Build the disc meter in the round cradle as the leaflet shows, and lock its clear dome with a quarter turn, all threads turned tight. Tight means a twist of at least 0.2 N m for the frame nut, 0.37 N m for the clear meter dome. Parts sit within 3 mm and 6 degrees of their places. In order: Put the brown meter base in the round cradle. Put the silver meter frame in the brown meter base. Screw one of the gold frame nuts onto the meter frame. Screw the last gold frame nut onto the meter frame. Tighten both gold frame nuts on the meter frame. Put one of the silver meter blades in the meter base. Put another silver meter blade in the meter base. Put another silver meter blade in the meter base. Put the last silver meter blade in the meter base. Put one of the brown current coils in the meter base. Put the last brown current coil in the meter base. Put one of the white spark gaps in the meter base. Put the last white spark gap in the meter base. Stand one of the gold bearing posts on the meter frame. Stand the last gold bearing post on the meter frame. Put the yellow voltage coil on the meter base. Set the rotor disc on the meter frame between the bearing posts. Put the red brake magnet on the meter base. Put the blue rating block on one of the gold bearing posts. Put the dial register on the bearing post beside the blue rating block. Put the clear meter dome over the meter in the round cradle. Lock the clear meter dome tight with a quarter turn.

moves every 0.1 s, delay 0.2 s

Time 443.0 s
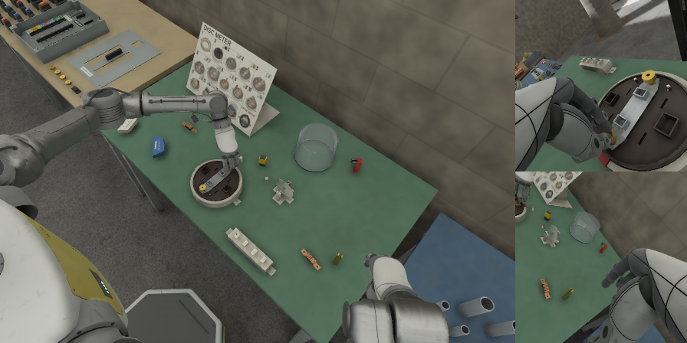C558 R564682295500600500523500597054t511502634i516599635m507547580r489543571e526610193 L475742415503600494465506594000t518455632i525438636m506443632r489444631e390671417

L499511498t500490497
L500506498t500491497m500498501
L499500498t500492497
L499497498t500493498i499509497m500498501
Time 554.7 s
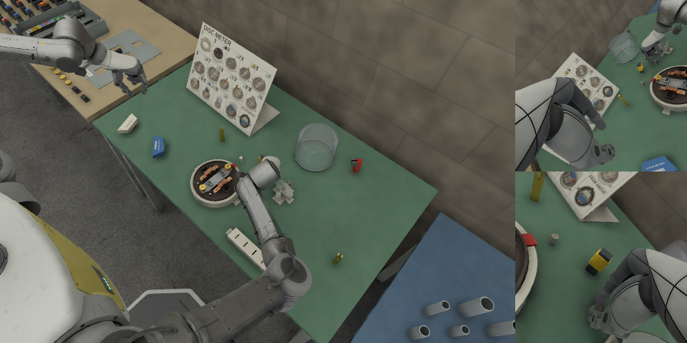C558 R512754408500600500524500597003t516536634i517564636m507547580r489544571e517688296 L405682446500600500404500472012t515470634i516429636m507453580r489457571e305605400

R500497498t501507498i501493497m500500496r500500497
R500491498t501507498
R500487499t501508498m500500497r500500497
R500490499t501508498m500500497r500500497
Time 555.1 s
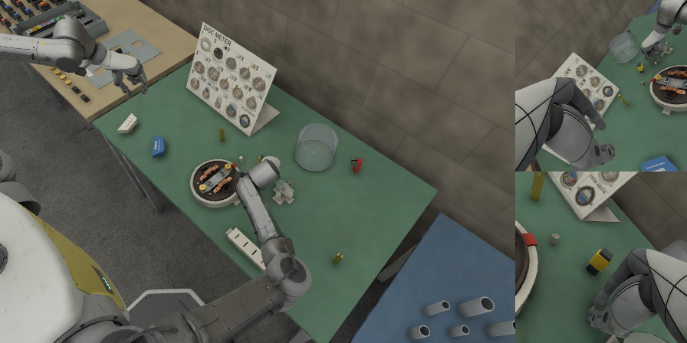C558 R512754408500600500524500597002t516536634i517561635m507547579r489544570e517688296 L405682446500600500404500472012t515470634i516429636m507453580r489457571e305605400

Rt501507498m500500497r500500497
Rt501507498i501493498m500500497r500500497
Rt501507498m500500497r500501497
R499497499
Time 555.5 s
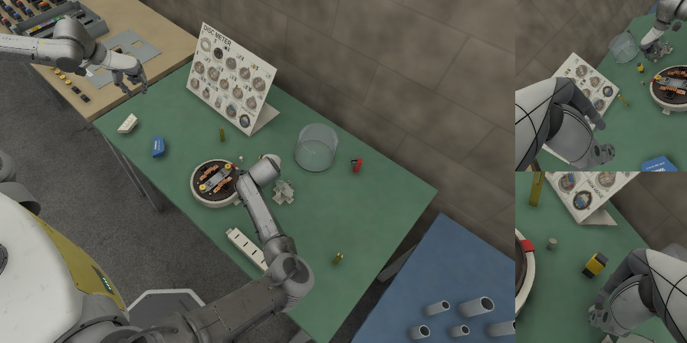C558 R512751408500600500524500597001t516538634i518562635m507547574r489544566e519686296 L405682446500600500404500472012t515470634i516429636m507453580r489457571e305605400

R497490498500498500500t501506498m500501497r500501498
R494483497500495500500
R489480497500490500500
R483480496500485500500
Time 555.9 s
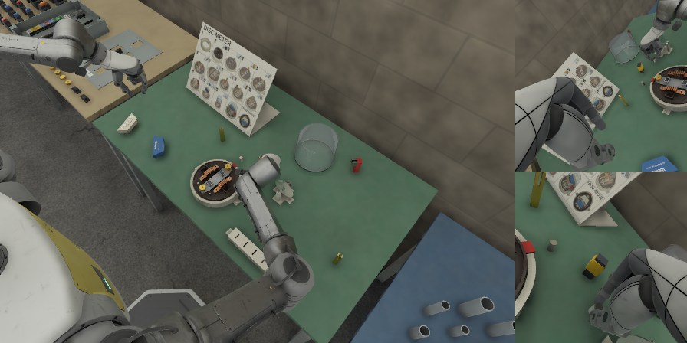C558 R511750408500600500523500597001t516538634i518562635m507547571r489545563e519686296 L405682446500600500404500472012t515470634i516429636m507453580r489457571e305605400

R475481495500480500500
R470483494500477500500e511477506
R463485493499473501500
R458486492499470501500
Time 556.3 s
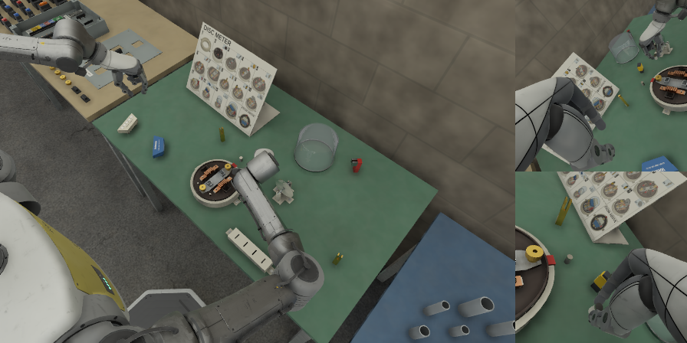C558 R504741407501600501503499600001t516537634i518562635m507548570r489545562e524680295 L405682446500600500404500472012t515470634i516429636m507453580r489457571e305605400

R453488491500467501500
R450489491500465501500
R449491491500464500500
R450493491499465500500
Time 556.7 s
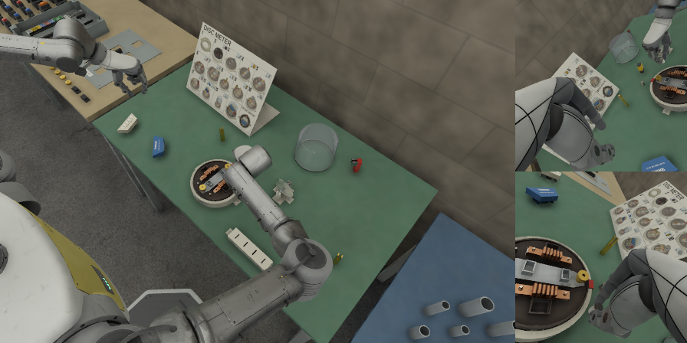C558 R486736404501600500460500592001t516537634i518562635m507548570r489545562e527669299 L405682446500600500404500472012t515470634i516429636m507453580r489457571e305605400

R454495492499468501500
R459498493499472501500
R464501493500475501500
R469505493500478501500
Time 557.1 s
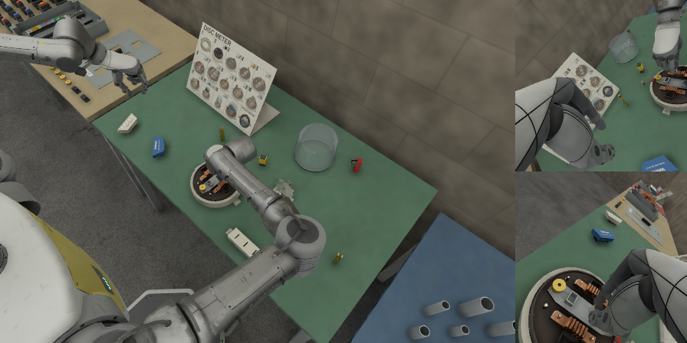C558 R466733401501600500421500561001t516537634i518562635m507548570r489545562e523661310 L405682446500600500404500472012t515470634i516429636m507453580r489457571e305605400

R475508495500483500500
R481510496500487500500
R488513496500492500500
R493514497500496500500
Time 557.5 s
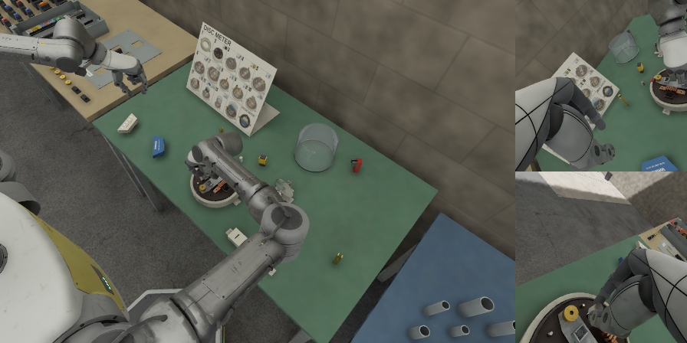C558 R452736399500600501405500532001t516537634i518562635m507548570r489545562e515663317 L405682446500600500404500472012t515470634i516429636m507453580r489457571e305605400

hold
R500502499
R500499499500500500500
hold
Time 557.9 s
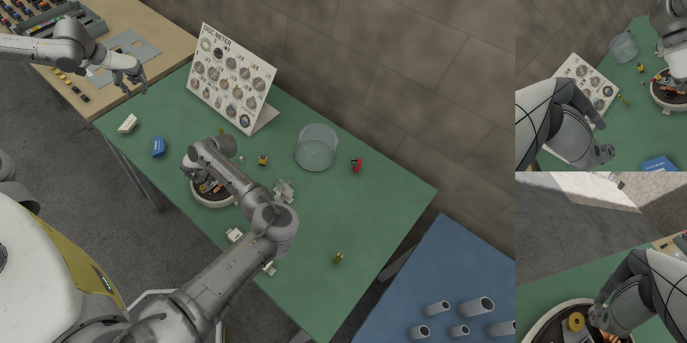C558 R449741398500600501403500524001t516537634i518562635m507548570r489545562e511667319 L405682446500600500404500472012t515470634i516429636m507453580r489457571e305605400

hold
R500500499
R500502500
R500503499
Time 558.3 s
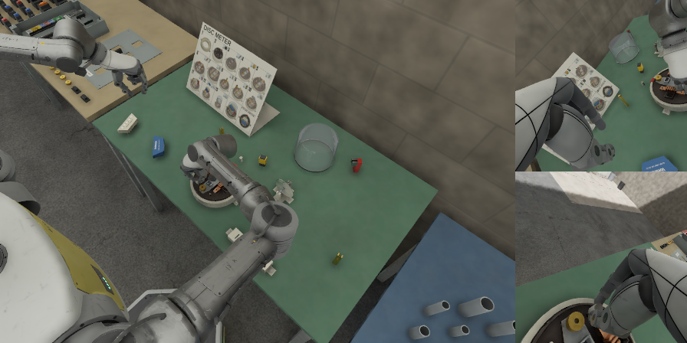C558 R449741399500600500403500524001t516537634i518562635m507548570r489545562e511667319 L405682446500600500404500472012t515470634i516429636m507453580r489457571e305605400

R500504499501500500500
R500504498
R500504498
R500503498
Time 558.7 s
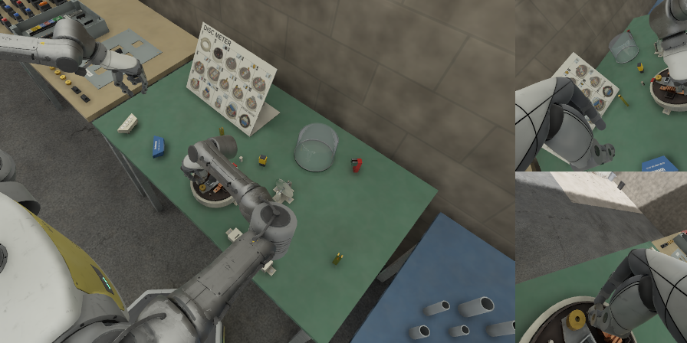C558 R449743399500600501403500524001t516537634i518562635m507548570r489545562e510668319 L405682446500600500404500472012t515470634i516429636m507453580r489457571e305605400

R499503498
R500504498
R500504499
hold
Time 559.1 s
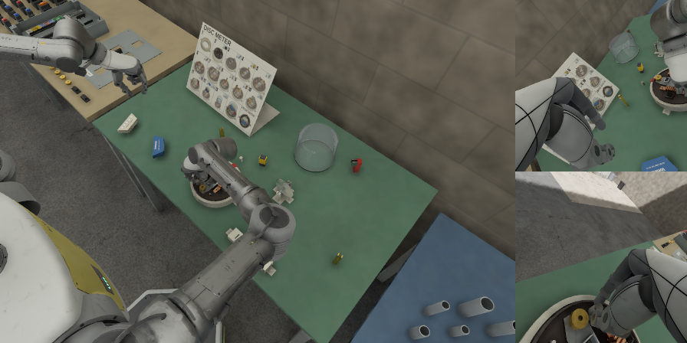C558 R448745399500600501403500524001t516537634i518562635m507548570r489545562e509669319 L405682446500600500404500472012t515470634i516429636m507453580r489457571e305605400

hold
hold
Rt500505499i500496499r500501500
Rt500502500i500498500
Rt500499500i500501500r500499500
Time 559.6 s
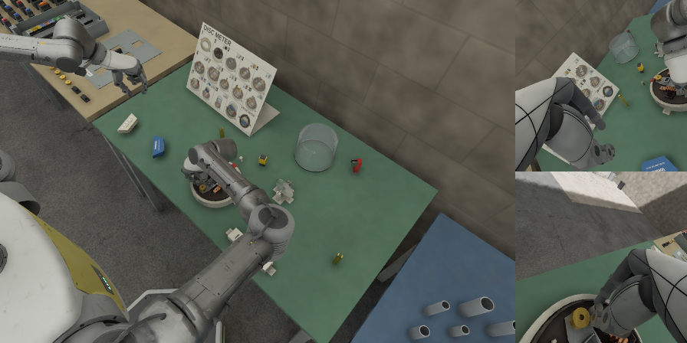C558 R448746399500600501403500524001t516537634i518561635m507548570r489545562e509670319 L405682446500600500404500472012t515470634i516429636m507453580r489457571e305605400

Rr500499500
Rt500499500
Rt500499500i500501500
Rt500497500i500503500
Rt499495500i499504500
Rt499495500
Rt499496500
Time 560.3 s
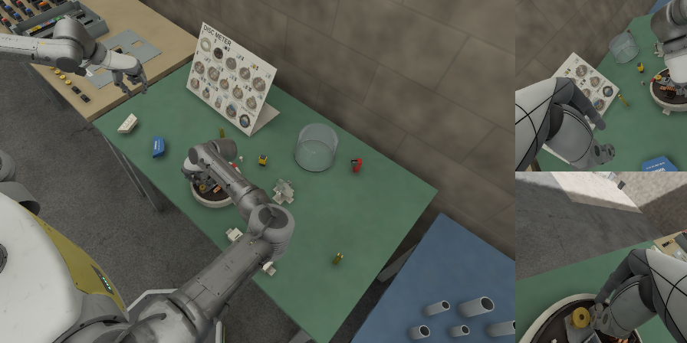C558 R448746399500600501403500524005t516535634i518565635m507548570r489545562e509670319 L405682446500600500404500472012t515470634i516429636m507453580r489457571e305605400

R500498498 L501499498i500502500
R500490498e502493502 L508505497t500499500i500504499
R502480497t500501500i500501500m500500502r500500503e507487501 L518511495t500494499i501509498m500500499r500500499
R508475491500501501500t500502500i500502500m500498504r500499506e515486495 L528519494500503500500t500499501i499500500m500499500r500499500
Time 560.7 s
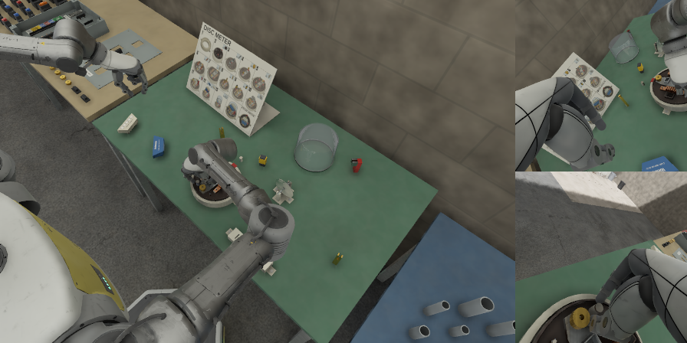C558 R448745399500600501403500524011t515531634i517567635m507548570r489545562e509670319 L405682446500600500404500472012t515470634i517430636m507453580r489457571e305605400

R516475484500503501500m500498505r500499506 L535525493501506500500t500497499i500502499
R526475476500507500500m500498505r500499505 L541528492501507500500t500502501i500495501r500500501e531524528
R532474470499511500500m500499504r500500504 L543529491500508500500i500497500e536524528
R535475467499513500500m500500502 L543529491501508500500
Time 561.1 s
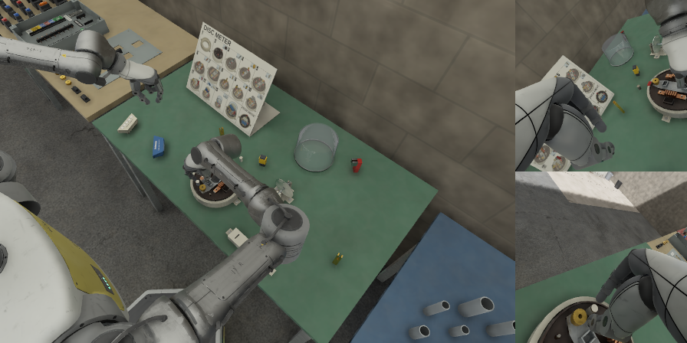C558 R453735395500600502404499528009t516532634i517569636m507546574r489544568e516664316 L418692444500600500403500477007t516466634i517434635m507453580r489456571e313612408

R536477466500515501500m500500502 L543530491501508499500
R536479465500516501500m500501502 L542530491500508499500
R536480465499516500500 L542530491500508499500
R537481465499516500500m500501502 L543530492501508500500
